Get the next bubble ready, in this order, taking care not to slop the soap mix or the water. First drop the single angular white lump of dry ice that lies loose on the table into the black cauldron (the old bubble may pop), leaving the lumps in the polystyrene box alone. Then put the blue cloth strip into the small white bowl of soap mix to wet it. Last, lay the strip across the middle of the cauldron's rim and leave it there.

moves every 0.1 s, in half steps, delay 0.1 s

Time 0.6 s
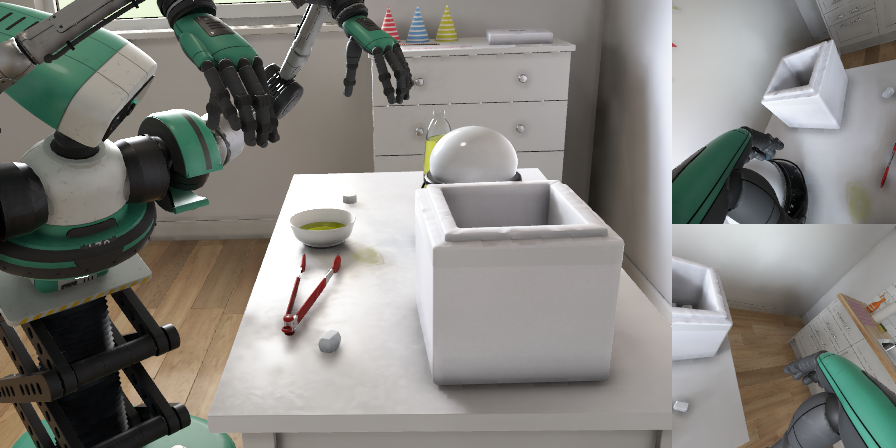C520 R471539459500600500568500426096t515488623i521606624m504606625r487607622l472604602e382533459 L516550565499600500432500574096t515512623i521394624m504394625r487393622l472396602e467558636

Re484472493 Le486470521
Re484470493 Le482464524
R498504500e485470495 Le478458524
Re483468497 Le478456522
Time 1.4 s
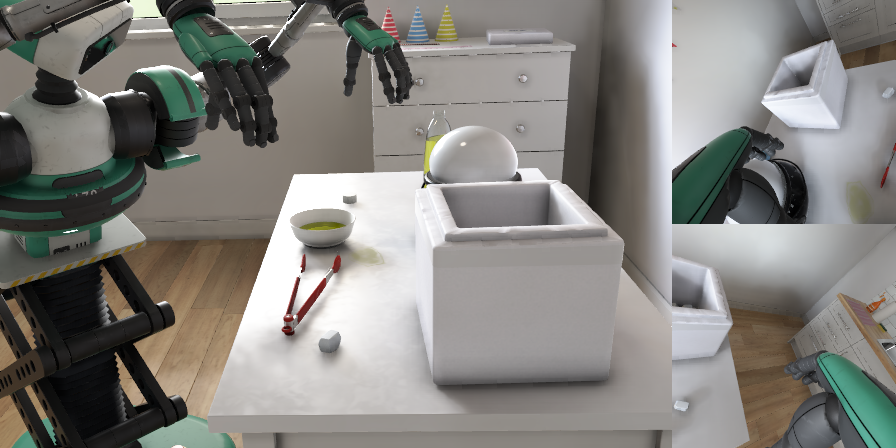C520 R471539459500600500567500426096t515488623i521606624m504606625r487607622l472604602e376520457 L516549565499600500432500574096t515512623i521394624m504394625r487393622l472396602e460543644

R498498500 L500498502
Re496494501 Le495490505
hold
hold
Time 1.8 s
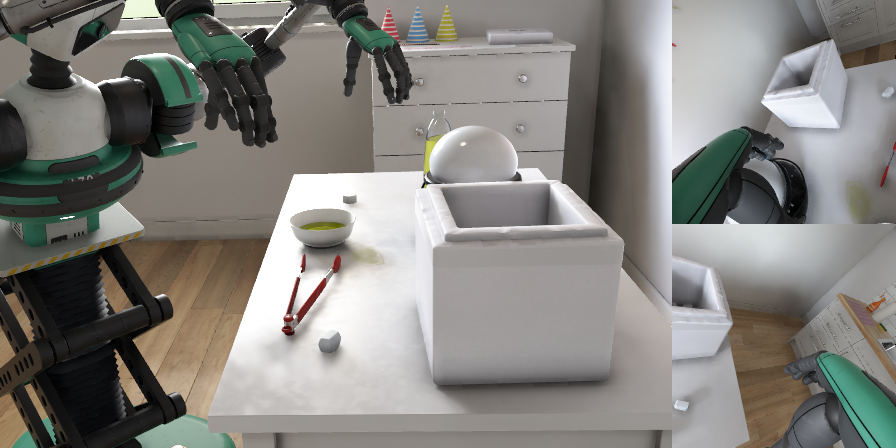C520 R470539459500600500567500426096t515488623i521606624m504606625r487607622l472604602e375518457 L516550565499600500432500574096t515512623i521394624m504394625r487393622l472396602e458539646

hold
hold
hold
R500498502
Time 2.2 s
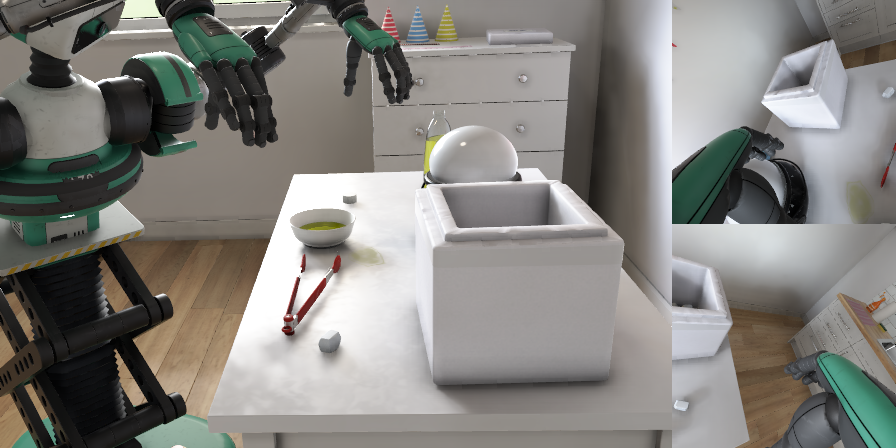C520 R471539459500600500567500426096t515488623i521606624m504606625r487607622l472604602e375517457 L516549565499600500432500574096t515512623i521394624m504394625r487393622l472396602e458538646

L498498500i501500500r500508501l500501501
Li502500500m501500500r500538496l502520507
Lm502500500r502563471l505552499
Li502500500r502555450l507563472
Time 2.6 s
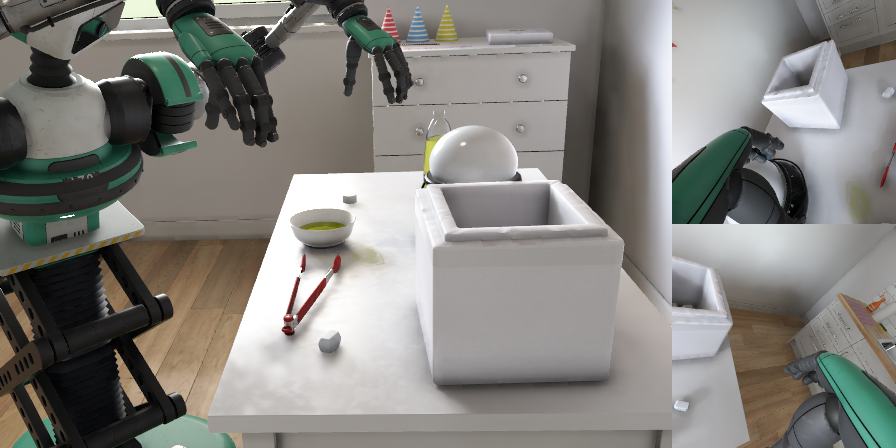C520 R471539459500600500567500426096t515488623i521606624m504606625r487607622l472604602e375517457 L516549565499600500432500574096t515512623i522395624m504394625r487405623l472400604e458538646

Lr502529450l505543453
Lr501506471l502516460
Ll500500480
Lr501499497l501500497
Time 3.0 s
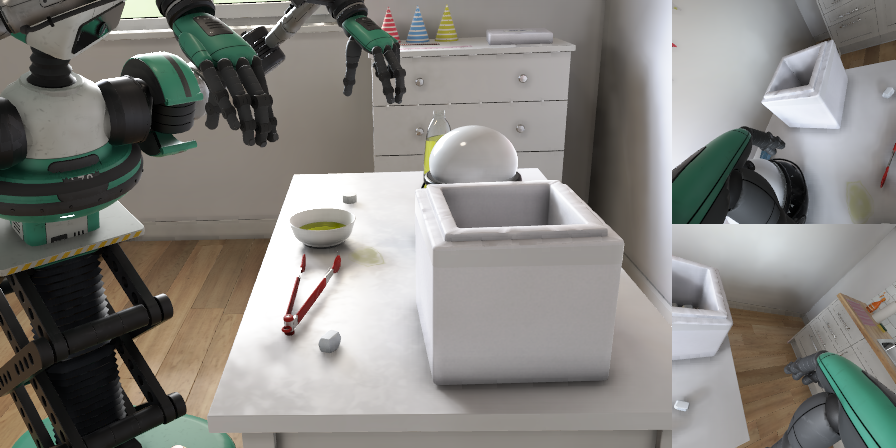C520 R471539459500600500567500426096t515488623i521606624m504606625r487607622l472604602e375517457 L516549565499600500432500574096t515512623i524395624m506394625r489460572l479462571e458538646

R493498493 L499504492t500495501i500509501m500506500l501499497
R481500483 L495512479500498500500t500489501i500514501m500511500r500500499
R464500467 L489522457500496498500t500489501i500514500m500512500
R450500451 L484532438500496498500t500487500i500511500m500512500
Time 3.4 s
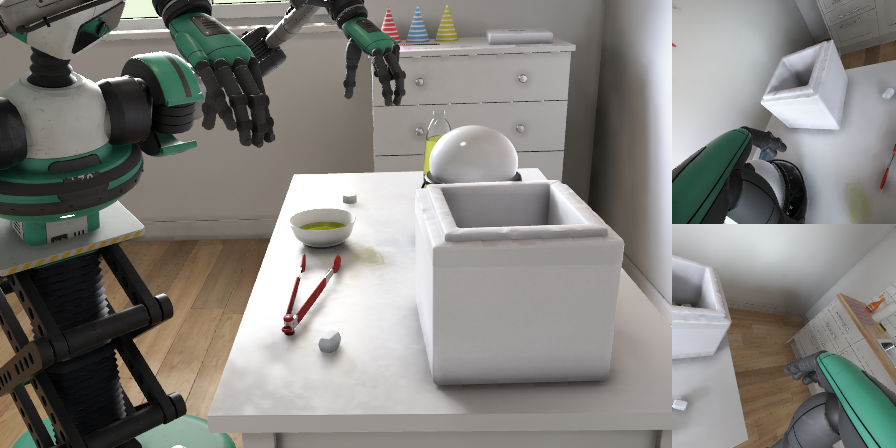C520 R470539458500600500568500426096t515488623i521606624m504606625r487607622l472604602e373517456 L516550564499600499432500574096t515510624i524400625m506397625r490459566l479461561e459538646

R440498445 L479540422500494498500t500488500i500512500m500512500
R440498445 L478546412500494498500t500487500i500511500m500512500
R448498454 L478550410500494498500t500494500i500505500m500511500
R462498466 L478552410500492500500t500495500i500503500m501505500
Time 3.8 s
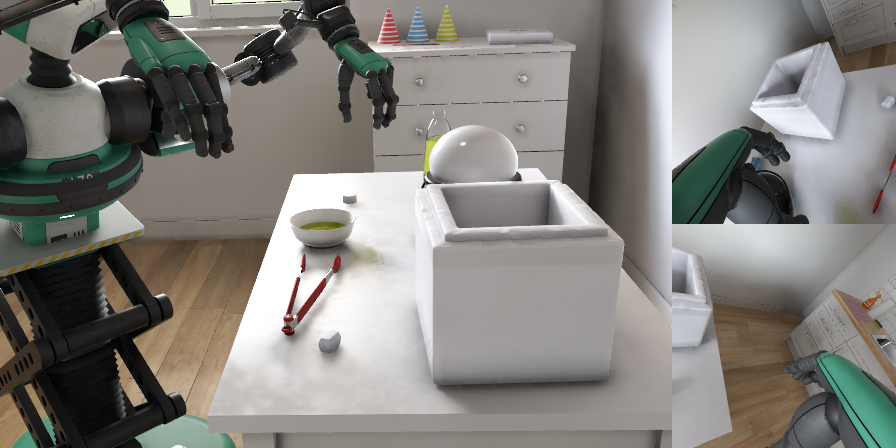C520 R458539447500600500567500426096t515488623i521606624m504606625r487607622l472604602e362520449 L511559548501600500429501571061t515492624i524418625m506414625r490460566l479461560e467540640

R478498479 L478552410500492500500t500496500m501504500
L478552410498494498500i500502500
R498500498 L478554410498494498500i500502500m500503500e554572410
L478554412500492498500t500490499i499506499m499506499r500499498l500500498e544564406
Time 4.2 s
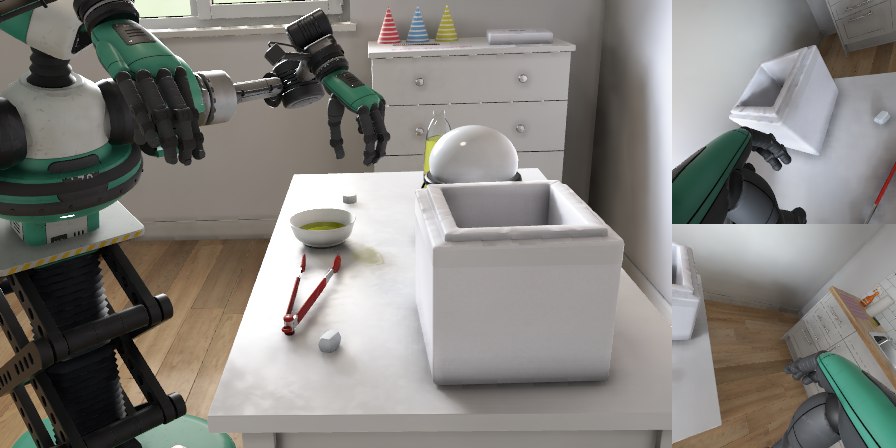C520 R452539442500600500567500426096t515488623i521606624m504606625r487607622l472604602e357521447 L507569531501600500426501567051t515487624i524421625m507421625r490460566l479461560e482554625

L478552410500492498500t500499500i500501500m499500500r500499500l500501500e535558403
L478552410500494498500i500499500m500498500r500500501
L480554412500494498500l500500501
L480554412500494498500
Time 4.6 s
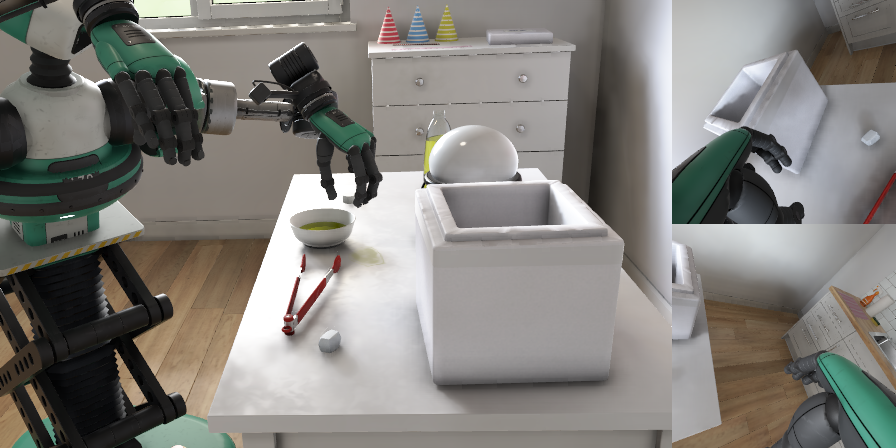C520 R452539442500600500567500426096t515488623i521606624m504606625r487607622l472604602e357521447 L502581510502600499422502563044t515483624i523424625m506423625r490459566l479461559e490567604

L478554412500494498500i500499500
L478554412499494496500
L480550416499494496500
L481548422500494498500
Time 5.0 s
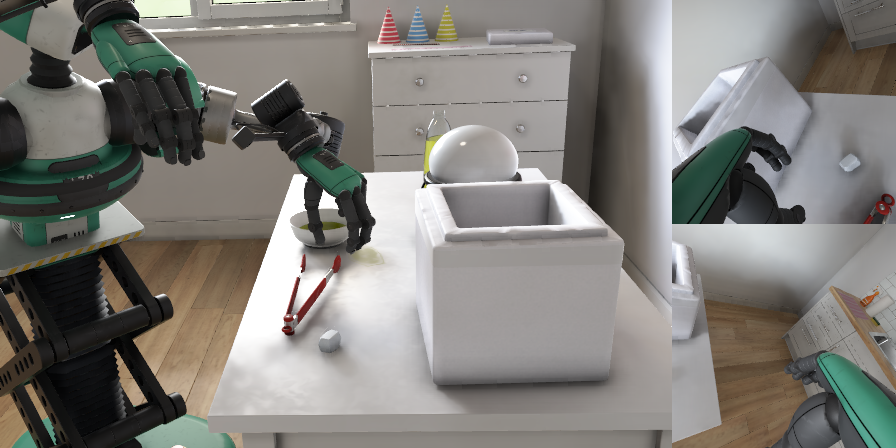C520 R452539442500600500567500426096t515488623i521606624m504606625r487607622l472604602e357521447 L498593491503600500419502559048t515485624i524422625m506421625r490460566l478461560e490575585

L484540436498494498500
L488530453
L494516475
L498506490
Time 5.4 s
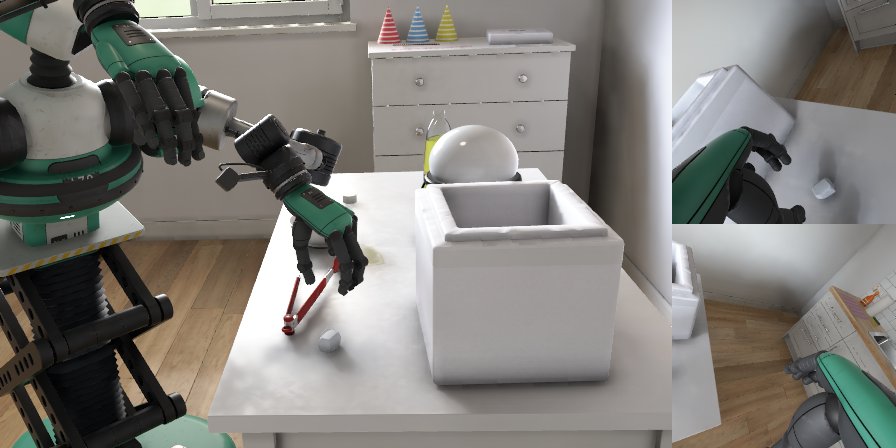C520 R452539442500600500567500426096t515488623i521606624m504606625r487607622l472604602e357521447 L494602477504600499417504556048t515485624i524422625m506421625r490460566l478461560e488580572

L500500498500500500500
hold
hold
L498514500
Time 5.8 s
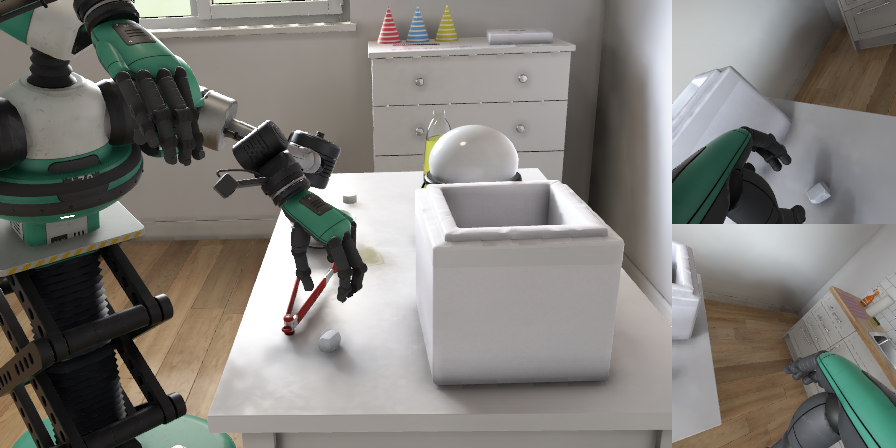C520 R452539442500600500567500426096t515488623i521606624m504606625r487607622l472604602e357521447 L494602476504600500417504556048t515485624i524422625m506421625r490460566l478461560e487580571

L498530498e497506507
L497544496e495510507
L497548496e495514505
L495546497
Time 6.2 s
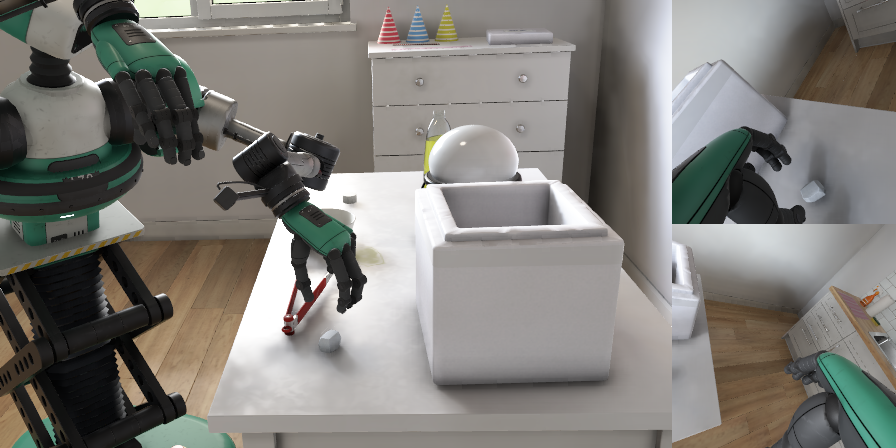C520 R452539442500600500567500426096t515488623i521606624m504606625r487607622l472604602e357521447 L494607475504600500417504556048t515485624i524422625m506421625r490460566l478461560e487582572

L498538498
L500530498498498500500
L500530500
L500530500500500500500
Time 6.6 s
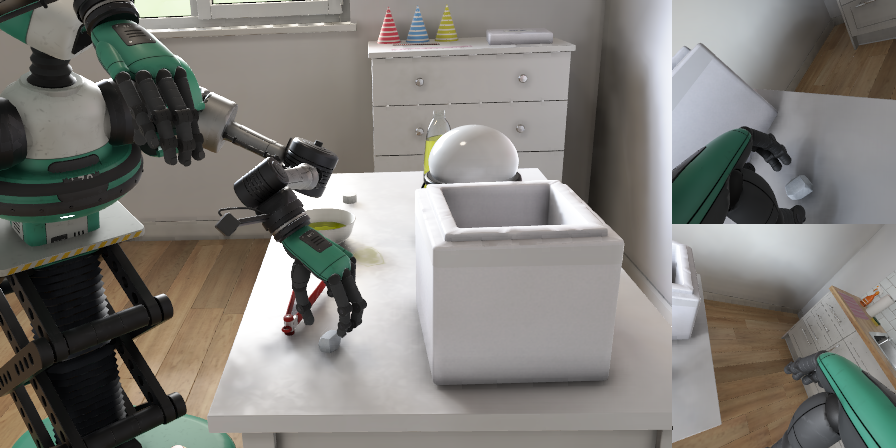C520 R452539442500600500567500426096t515488623i521606624m504606625r487607622l472604602e357521447 L494616475504600499417504556048t515485624i524422625m506421625r490460566l478461560e485585572

L500526500
L500516500
hold
hold
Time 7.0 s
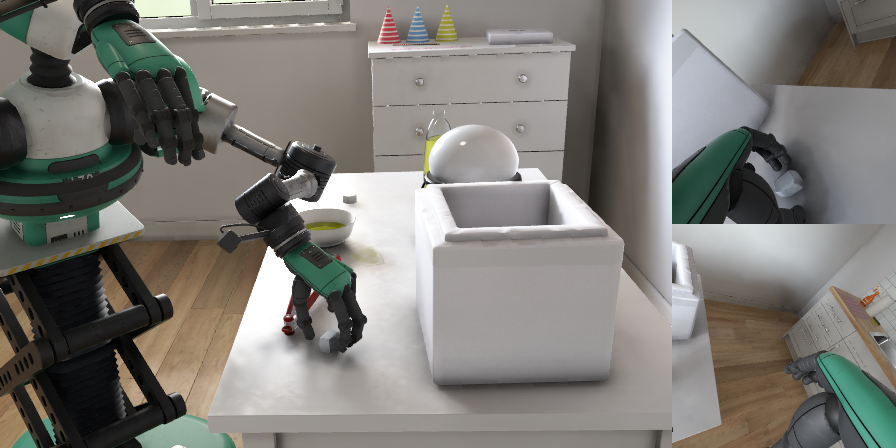C520 R452539442500600500567500426096t515488623i521606624m504606625r487607622l472604602e357521447 L494622475504600499417503556048t515485624i524422625m506421625r490460566l478461560e485587573

Lt500497500i500503500m500503500
Lt500495500i500505500m500505500
Lt500495500
Lt500496500i500505500m500505500
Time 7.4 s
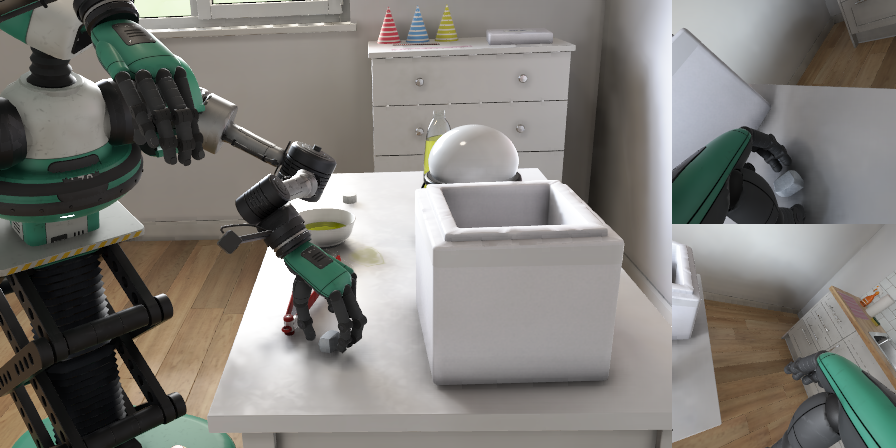C520 R452539442500600500567500426096t515488623i521606624m504606625r487607622l472604602e357521447 L494622475504600499417503556044t515483624i524424625m506424625r490460566l478461560e485587573

Lt500496500i500505500m500505500
Lt500496500m500505500
Lt500496500i500504500m500505500
Lt500496500i500504500m500505500
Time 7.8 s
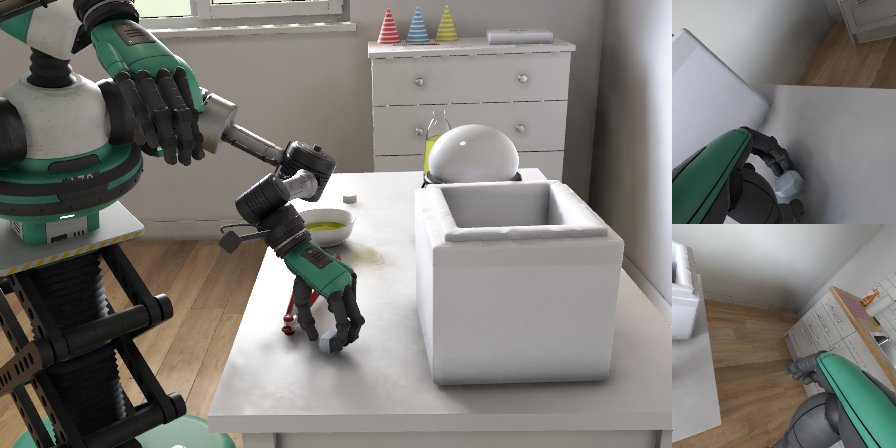C520 R452539442500600500567500426096t515488623i521606624m504606625r487607622l472604602e357521447 L494622475504600499417504556033t515478624i524430625m506430625r490460566l478461560e485587573

Lt500496500i500504500m500505500
Lt500496500i500505500m500505500
Lt500496500i500505500m500505500
Lt500495500i500505500m500505500
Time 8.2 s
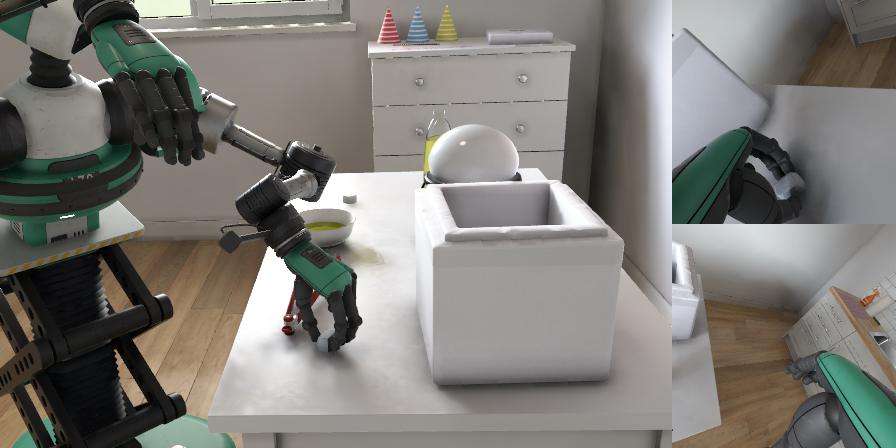C520 R452539442500600500567500426096t515488623i521606624m504606625r487607622l472604602e357521447 L494622475504600499417504556023t515473624i524435625m506436625r490460566l478461560e485587573

Lt499500500i500505500m500501500
Lt500498500i500501500m500501500
Lt500494498i500502499m500503498r500500499
Lt501488497i499502499m500505498r500500497l501500497
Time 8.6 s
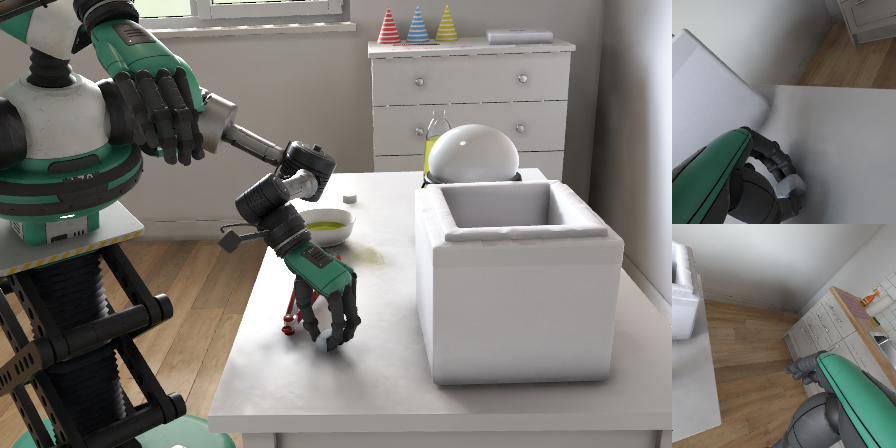C520 R452539442500600500567500426096t515488623i521606624m504606625r487607622l472604602e357521447 L494622475504600499417504556020t515473625i524439626m506438626r490460566l478461560e485587573

Lt501486496i499504498m500506497
Lt501488497r500500497
Lt501488497i499506498m499506498r500500497l501500497
Lr500500497
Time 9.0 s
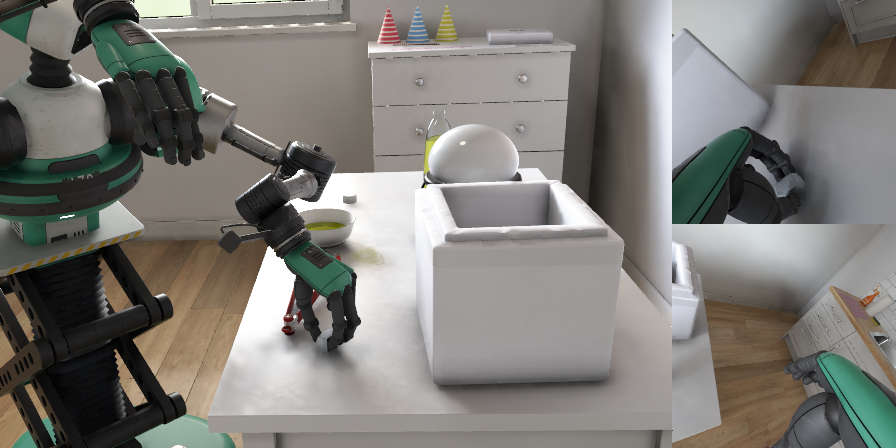C520 R452539442500600500567500426096t515488623i521606624m504606625r487607622l472604602e357521447 L494622475504600499417503556017t515471624i523439625m507438625r490460564l479461557e485587573

Lr500500497
Lr500500497l500500498
hold
Lm500506498r500499497l500499498
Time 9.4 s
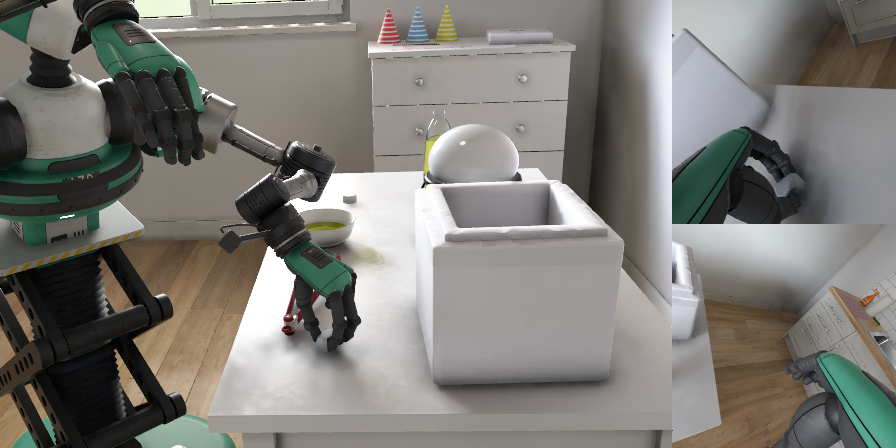C520 R452539442500600500567500426096t515488623i521606624m504606625r487607622l472604602e357521447 L494622475504600499417504556017t515471624i523439625m506438625r490460560l479461554e485587573

hold
hold
Lr499499499l500499499
hold
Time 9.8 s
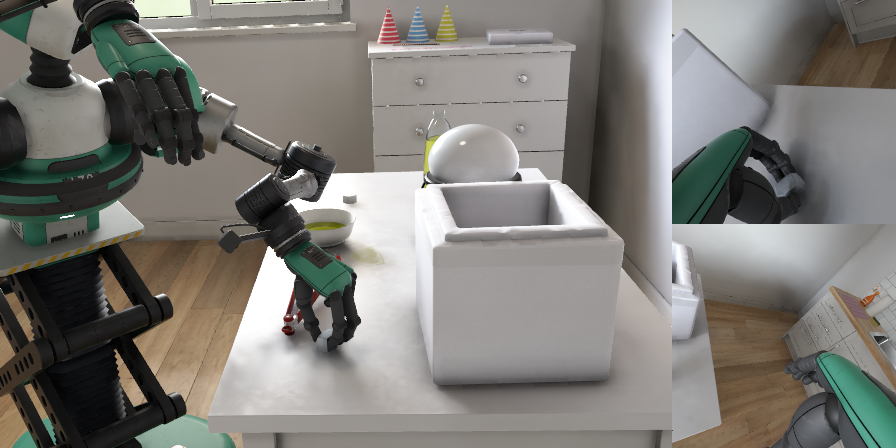C520 R452539442500600500567500426096t515488623i521606624m504606625r487607622l472604602e357521447 L494622475504600499417504556017t515471624i523439625m506439625r490459558l479460552e485587573

hold
L498482500r500499499l500499499
L498462500
L498438502
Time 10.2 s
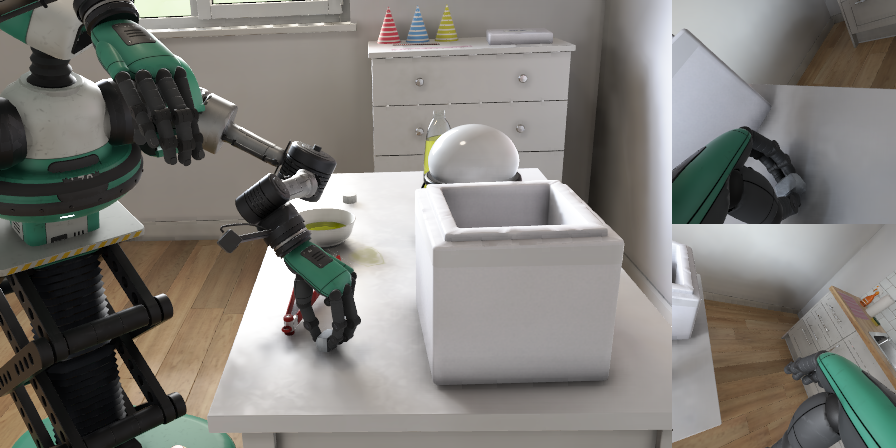C520 R452539442500600500567500426096t515488623i521606624m504606625r487607622l472604602e357521447 L494621475504600499417503555016t516470624i523439625m506439625r490459557l478459551e485586573

L501424508t500496499i500502500r500499499e514470496
L508418527500498500500t500498499i500501500m500502499r500499500e516466512
L518428550498494500500t499507503i501496502m500499502r500502510l501503509e518470534
L526444575498492500500t499504503i501500502m500501502
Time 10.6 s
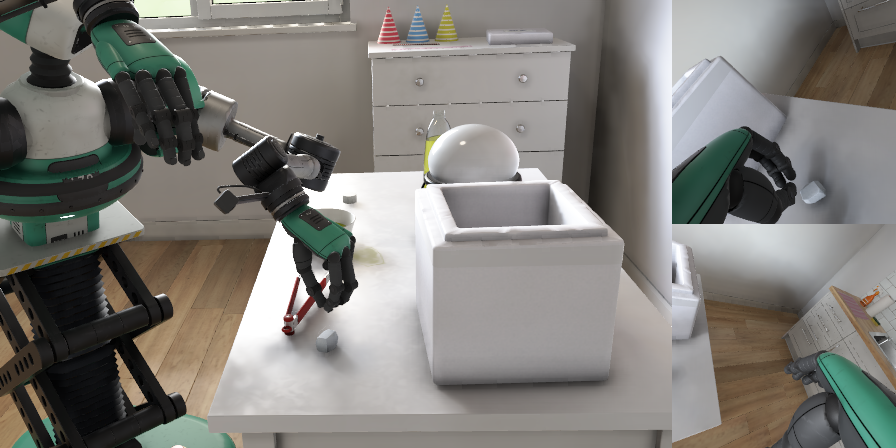C520 R452539442500600500567500426096t515488623i521606624m504606625r487607622l472604602e357521447 L494606477504600499417504555000t516460622i523444624m506445623r490458556l478458551e487581573

L533458590498490500500t499503503m500501502
L536466596498490500500t499497500i500505500m500504500
L530474586500490500500t500494500i500506500m500505500
L518486548t500494500i500506500
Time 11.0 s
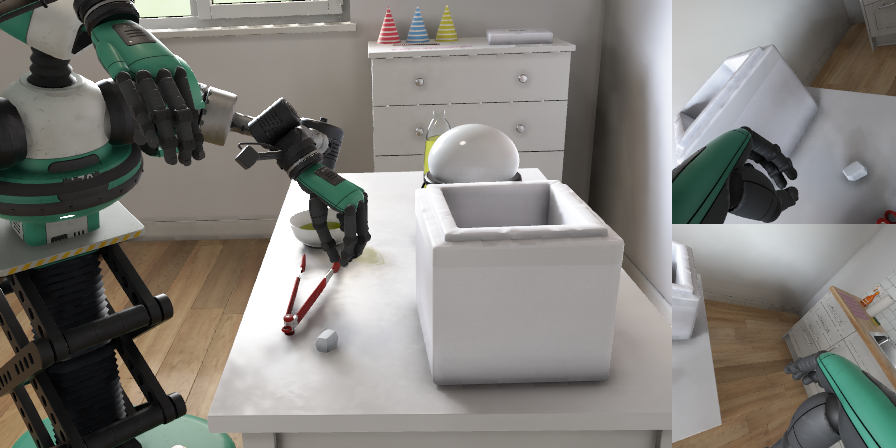C520 R452539442500600500567500426096t515488623i521606624m504606625r487607622l472604602e357521447 L501596494504600497413505549003t515463625i524444626m506446625r490460566l479461560e490577589

L504496514
Lt500497499i499503499m500502499
Lt500494498i499504499m500503499r500500499l500500499
Lt500495498i499503499r500500497l500500498
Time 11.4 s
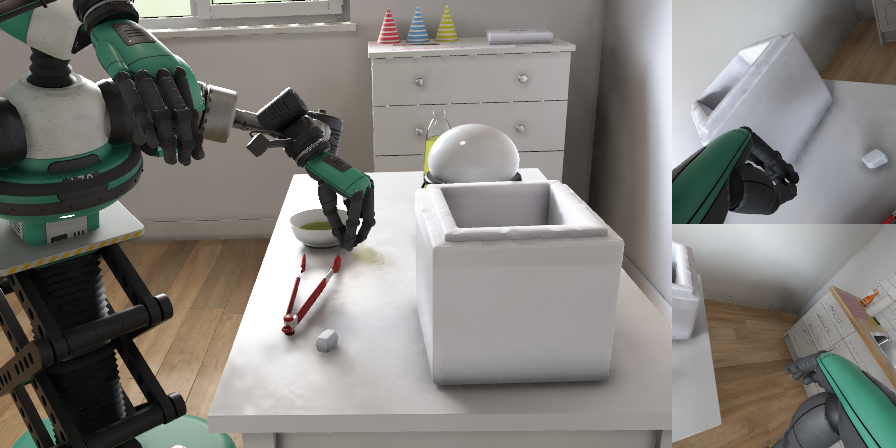C520 R452539442500600500567500426096t515488623i521606624m504606625r487607622l472604602e357521447 L503595501504600498412505547000t515459625i524449626m506449626r490460566l479461560e490575594

Lm500502499l500500497
Lt500497499i500502499r500500497
Lr500499498l500499498
Lt500496499r500499499
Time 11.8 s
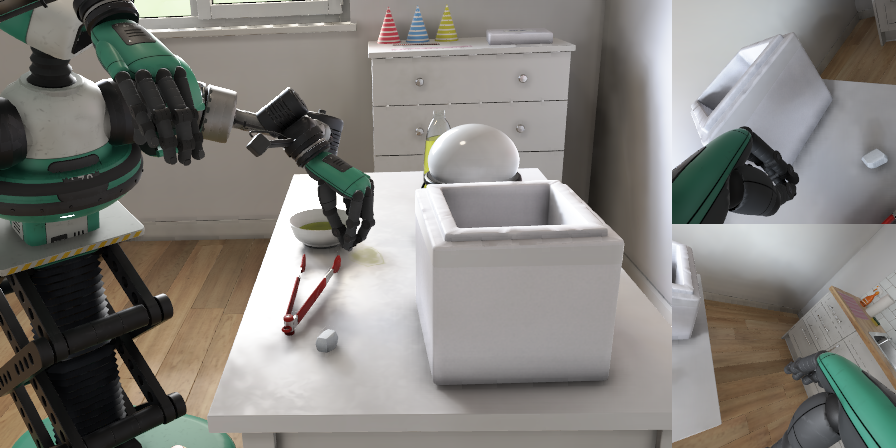C520 R452539442500600500567500426096t515488623i521606624m504606625r487607622l472604602e357521447 L503595501504600498412505547000t515459624i524450626m506450625r490460563l479461557e490575594

Li499502499
L498500498i499501499m500501499
L494506485500504500500t500504500i500494501m500494501r500500501l501500501
L489514467502506500500t500517500i501482501m500485500r500500502l500500502
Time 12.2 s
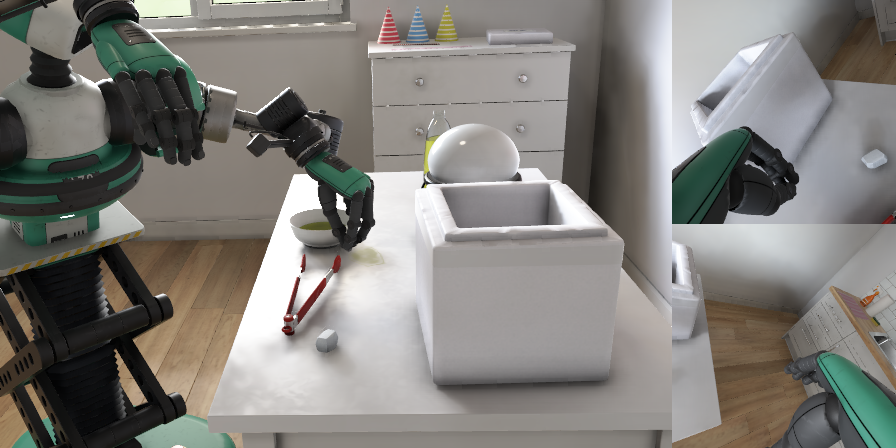C520 R452539442500600500567500426096t515488623i521606624m504606625r487607622l472604602e357521447 L503595500504600498412505547000t515458624i524450625m506450625r490459562l478460556e490575594

L485518456502508500500t500525500i500476500m500475500
L482520452502508502500i500479499m500478500r500500502l500500502
L480522453502508502500i499488499r500500502
L480522453500508500500m500495500
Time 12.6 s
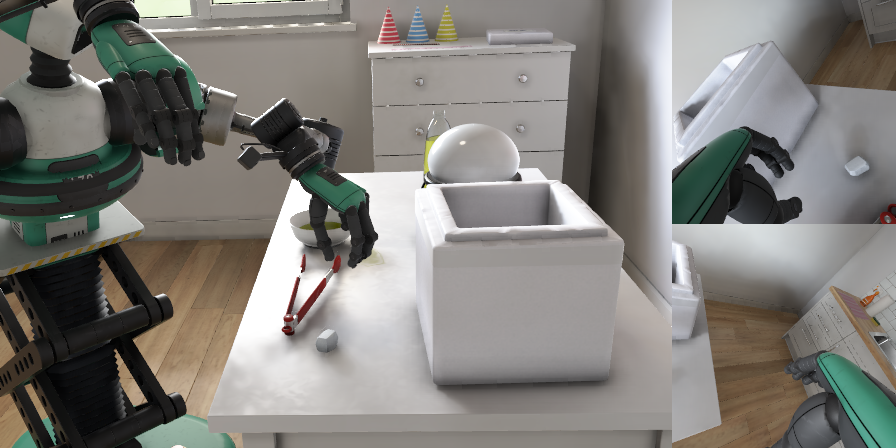C520 R452539442500600500567500426096t515488623i521606624m504606625r487607622l472604602e357521447 L500598492504600499415503552036t515479625i524428626m506427625r490459564l478460558e490578586

L483524454500510500500l500501501
L485524456500508500500
L486526462502506502500
L487528470500504500500
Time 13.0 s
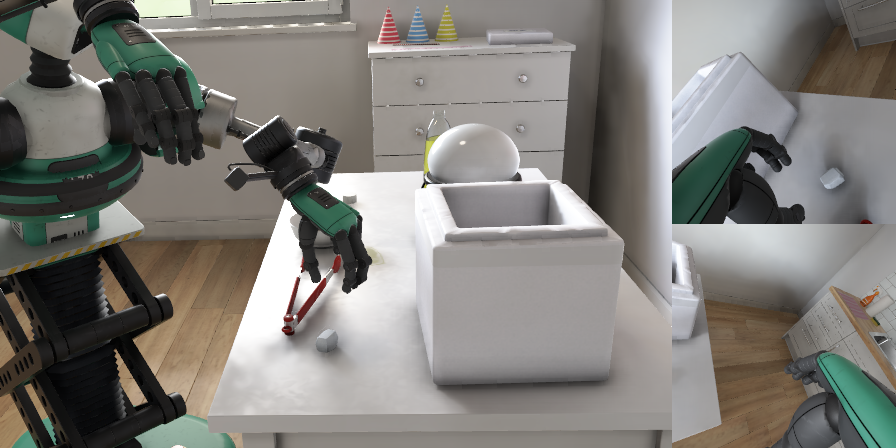C520 R452539442500600500567500426096t515488623i521606624m504606625r487607622l472604602e357521447 L496603482503600500418502557046t515483624i524423625m506422625r490459566l478461559e488581578

L490530477500504500500
L493532483
L496532488
L496536490
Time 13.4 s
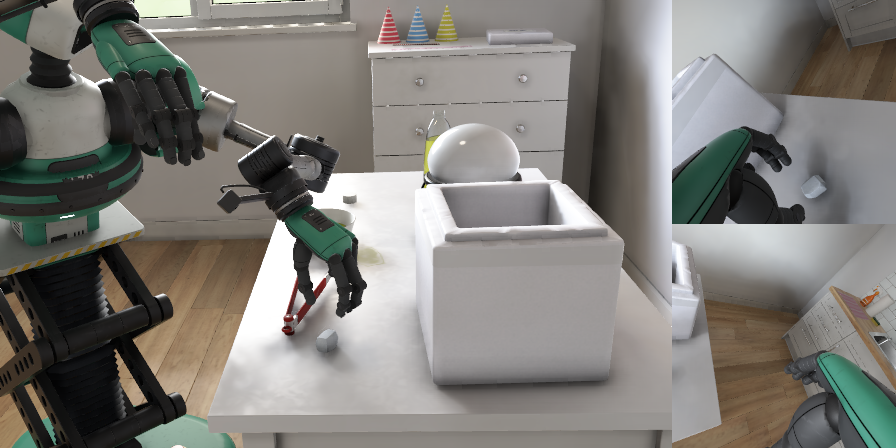C520 R452539442500600500567500426096t515488623i521606624m504606625r487607622l472604602e357521447 L494609477503600501419502559046t515484624i524423625m506422625r490459566l478461560e486583573

L497534494e498506502
L495530495
L497528496
L498528498
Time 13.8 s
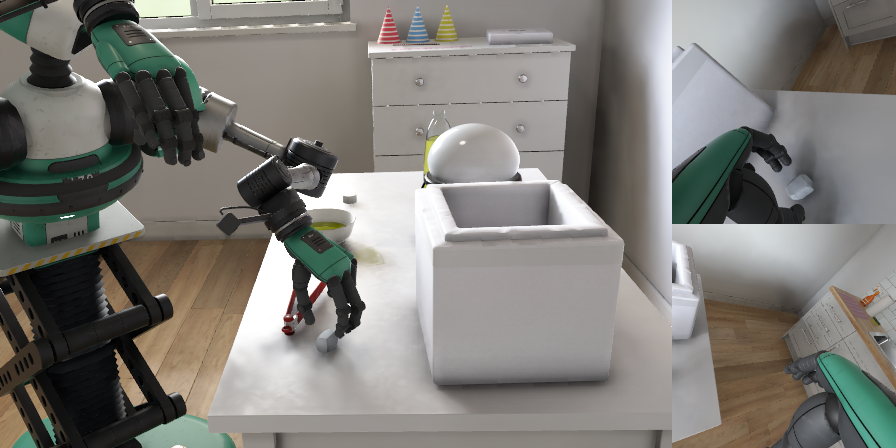C520 R452539442500600500567500426096t515488623i521606624m504606625r487607622l472604602e357521447 L493616475503600501419502559046t515484624i524423625m506422625r490459566l478461560e486585573

L500526500
L500524500
L500514500
hold
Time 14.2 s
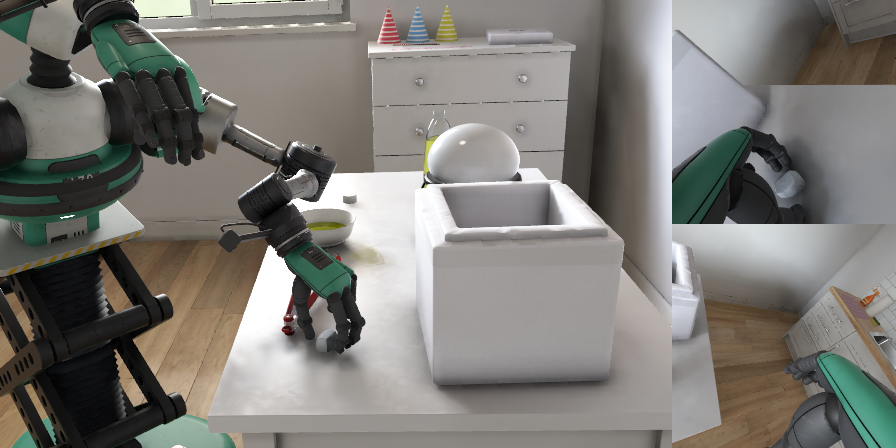C520 R452539442500600500567500426096t515488623i521606624m504606625r487607622l472604602e357521447 L493623475502600501419502559046t515484624i524423625m506422625r490459566l478461560e485587574

Lt500496500i500503500m500504500
Lt500495500i500505500m500505500
Lm500505500
Li500505500m500505500
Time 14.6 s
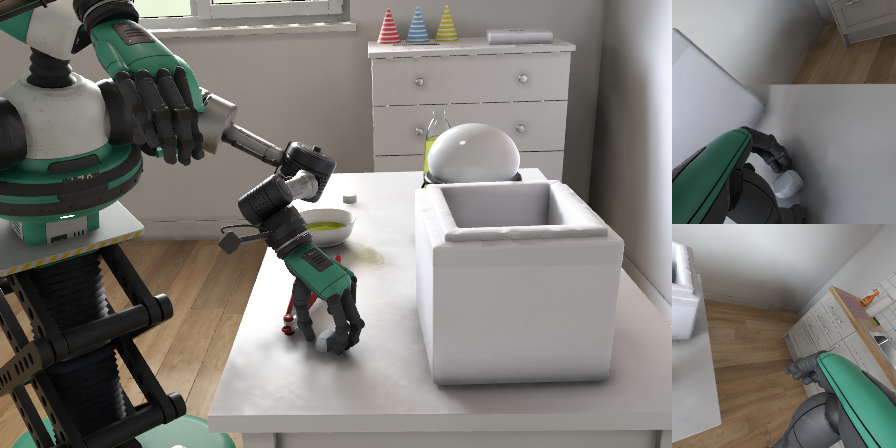C520 R452539442500600500567500426096t515488623i521606624m504606625r487607622l472604602e357521447 L493623475502600500419502559042t514483624i524426625m506425625r490459566l478461560e485587574

Lt501495500i500504500m500505500
Li500504500m500505500
Lt501495500i500504500m500505500
Lt500494500i500504500m500505500
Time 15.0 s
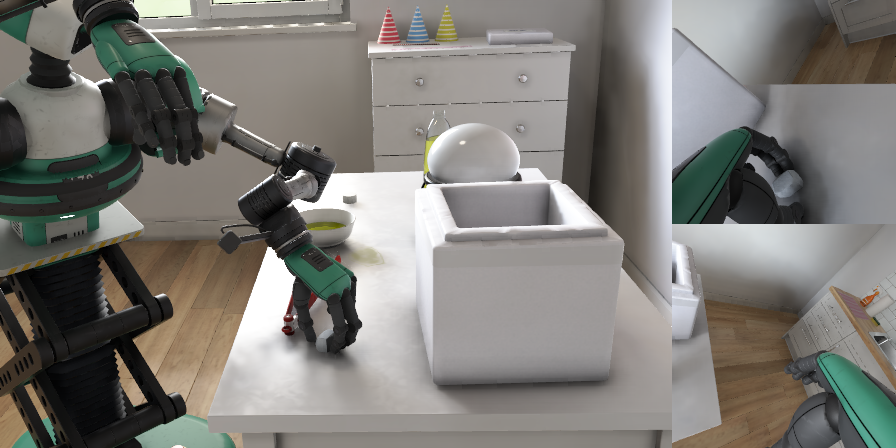C520 R452539442500600500567500426096t515488623i521606624m504606625r487607622l472604602e357521447 L493623475502600500419501559035t515481625i524431625m506431625r490459566l478461560e485587574

Li500504500m500505500
Lt500494500i500505500m500505500
Lt500493500i500505500m500505500
Lt501493500i500505500m500505500
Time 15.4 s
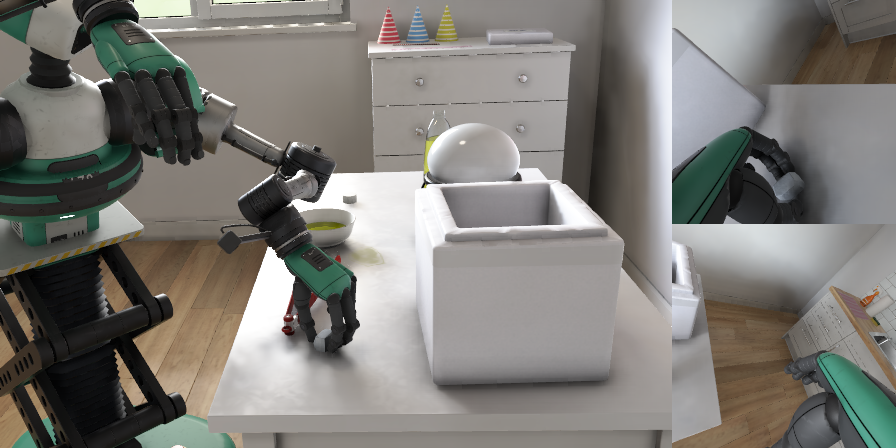C520 R452539442500600500567500426096t515488623i521606624m504606625r487607622l472604602e357521447 L493623475502600500419501559026t514478625i524436625m506437626r490459566l478461560e485587574

Lt501492499i500505500m500506500
Lt501496499i500505500m500501499
Li500503500m500500499
Lt501491498i500501499m500503498
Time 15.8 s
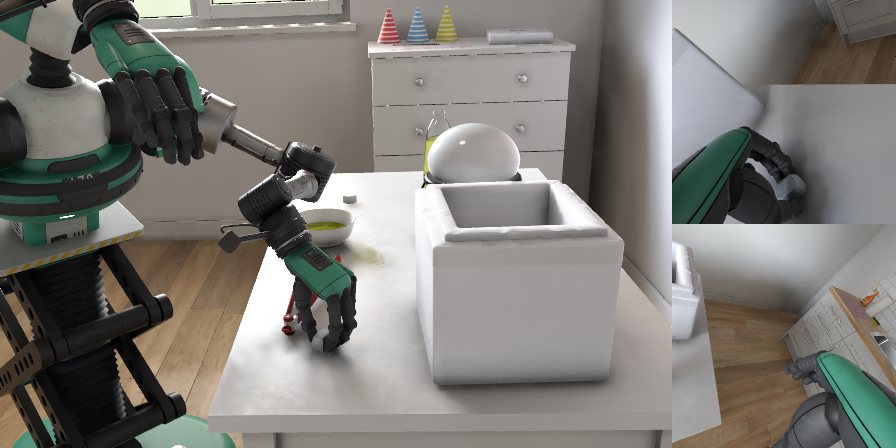C520 R452539442500600500567500426096t515488623i521606624m504606625r487607622l472604602e357521447 L493623475502600500419501559019t515476625i524441626m506441626r490459566l478461560e485587574

Lt501486497i499503498m500506498r500500498l501499498
Lt502483497i499504498m500507498r500500497
Lt501485497l501499497
Li499505498m499507497r500500497
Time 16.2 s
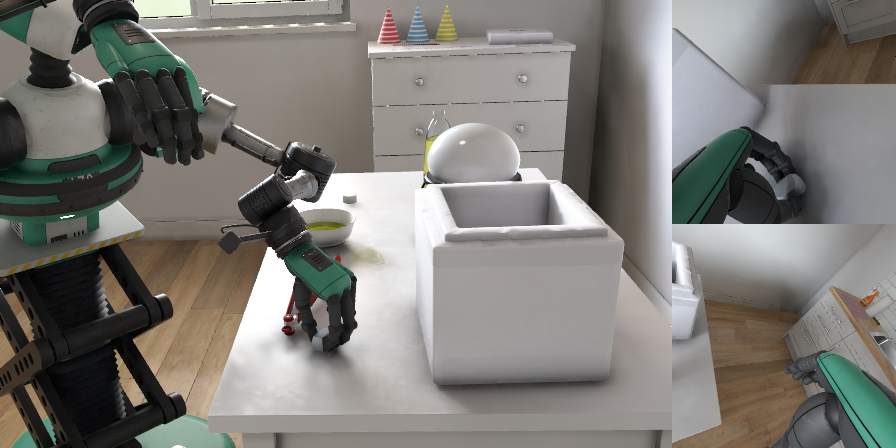C520 R452539442500600500567500426096t515488623i521606624m504606625r487607622l472604602e357521447 L493623475502600500419501559018t515474625i524441625m507441626r490459564l479460558e485587574

Lr500500497l500500498
Ll500500498
Lr500500497l500500498
hold
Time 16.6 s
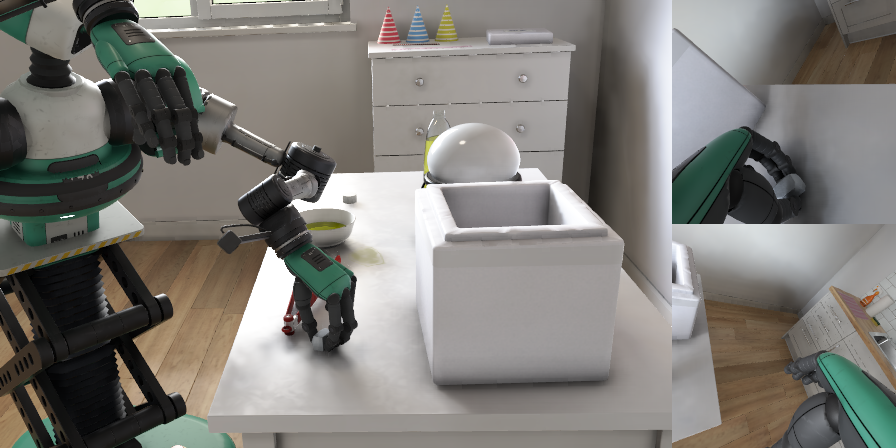C520 R452539442500600500567500426096t515488623i521606624m504606625r487607622l472604602e357521447 L493623475502600500419502559017t515474625i524441625m506442625r490459561l479460555e485587574

Lr500499497l500499498
hold
hold
Lr499499498l500499498
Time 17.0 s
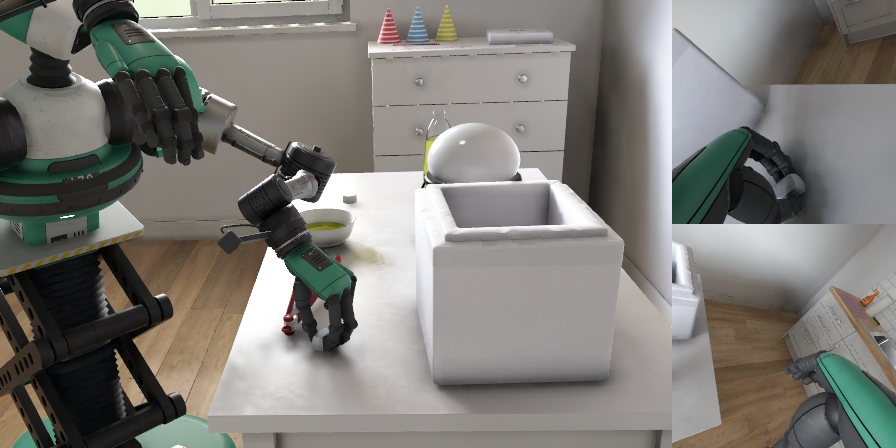C520 R452539442500600500567500426096t515488623i521606624m504606625r487607622l472604602e357521447 L493623475502600500419502559017t515474625i524441625m506442625r490459558l478459553e485587574

hold
hold
L500492500
L500480502
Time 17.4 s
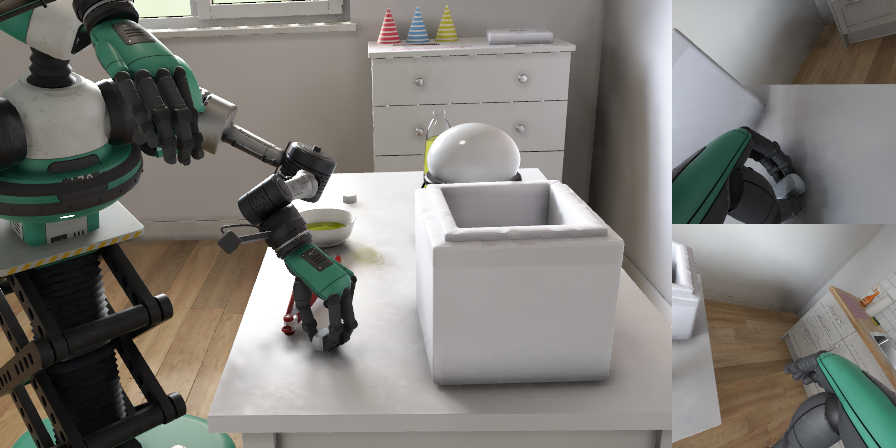C520 R452539442500600500567500426096t515488623i521606624m504606625r487607622l472604602e357521447 L493623475502600500419502559017t515474625i524441625m506442625r490458556l478458551e485587574

L500468500
L500460500
L498446500
L501436506
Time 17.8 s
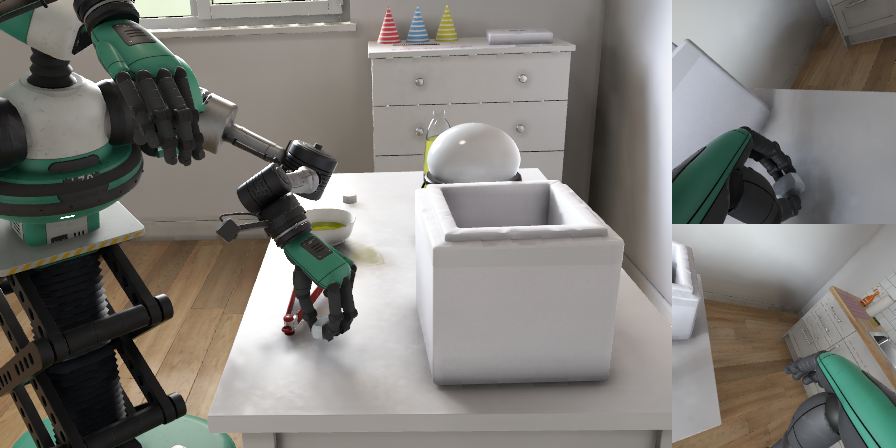C520 R452539442500600500567500426096t515488623i521606624m504606625r487607622l472604602e357521447 L493618475502600500419502559016t515473625i524441625m506442625r490458556l478458551e485586573

L508432525500498500500
L518438548500494500500e518472534
L526448571498492500500e518472560
L532458588498490500500e515476579
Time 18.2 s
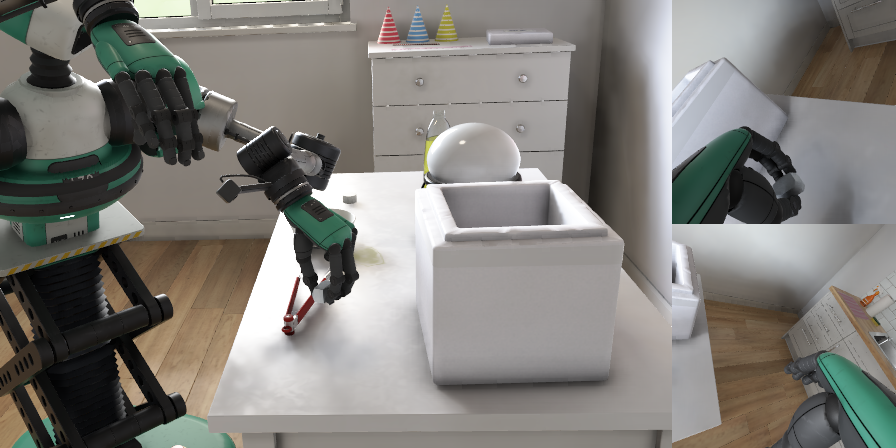C520 R452539442500600500567500426096t515488623i521606624m504606625r487607622l472604602e357521447 L495604480503600500418502558016t515473625i524441625m506442625r490458556l478458551e488581575

L536468598498488500500e508476590
L536472598498488498500
L536472598498488498500
L536470598498488500500
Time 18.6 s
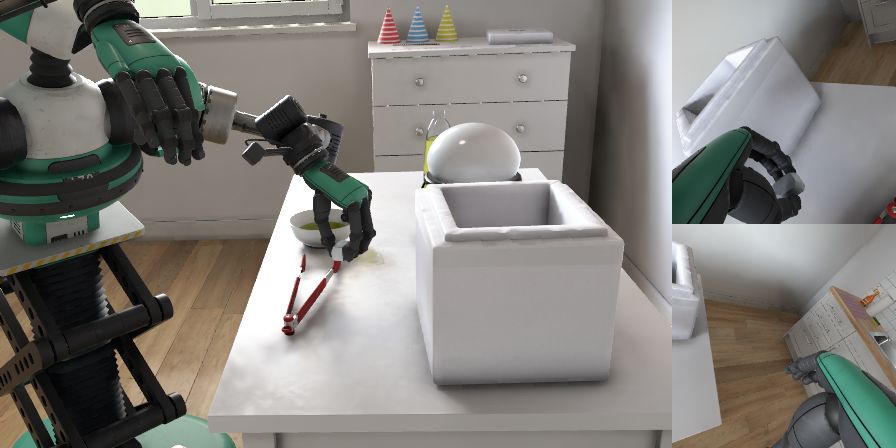C520 R452539442500600500567500426096t515488623i521606624m504606625r487607622l472604602e357521447 L502596499504600498414504551016t515473625i524441625m506442625r490458556l478458551e490576594

L540470599500488500500
L542472597500488500500
L545474594498488500500
L547472594498488500500
